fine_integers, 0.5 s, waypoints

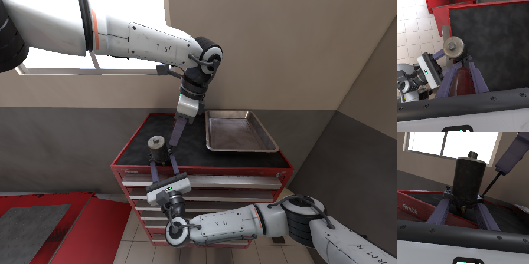R 532 154 34, 90 39 19, 37 -92 12, 55. L 517 90 126, 9 36 -93, 100 1 10, 32. Camera 159 2 389, 83 2 -56, 2 -100 0
53154,15365,3445,-18103,-4932,-22464,5494,51667,8980,12605,-20293,-20794,-4846,3176

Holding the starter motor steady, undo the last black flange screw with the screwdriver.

53147,15353,3222,-18195,-4924,-22374,4471,51788,8925,12789,-26608,-8883,-2825,141
